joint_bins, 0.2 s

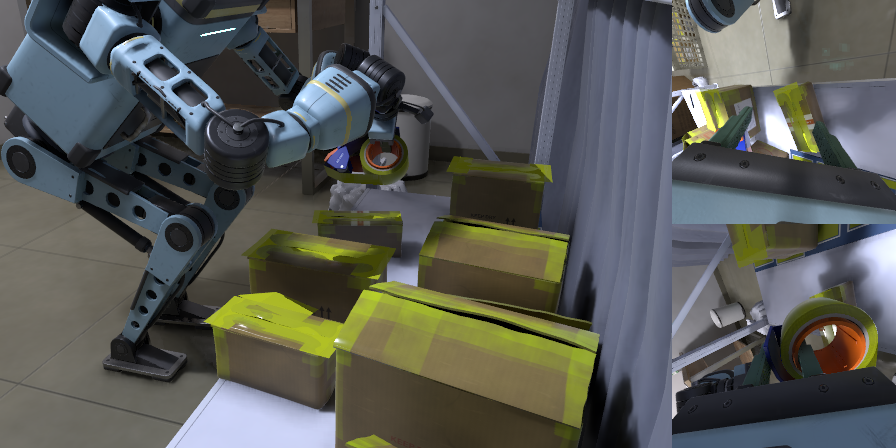R joints 97 22 -56 94 80 -69 -124, 580 32 588, 0 71 -70, -1 -70 -71, 33. L joints 68 35 -31 125 73 -98 32, 437 127 541, -11 -50 -86, 42 76 -49, 85. Torso joints 112. Base. Camera 730 -1132 899, -20 89 -40, 98 22 0

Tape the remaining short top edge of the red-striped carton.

128 128 128 128 128 128 128 54 136 108 137 122 130 134 174 197 128 128 128 128
